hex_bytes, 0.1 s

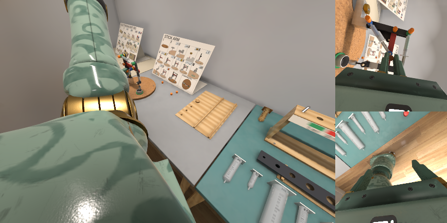R 290 203 -195, 0 100 0, 41 0 -91, 110. L -238 297 602, 28 0 96, 0 -100 0, 14. Base. Head 66 46. Camera 457, 0 72 70, 100 0 0

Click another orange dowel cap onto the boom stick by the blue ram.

80080080080080080000080A7FD813800800800FFF800800800800800
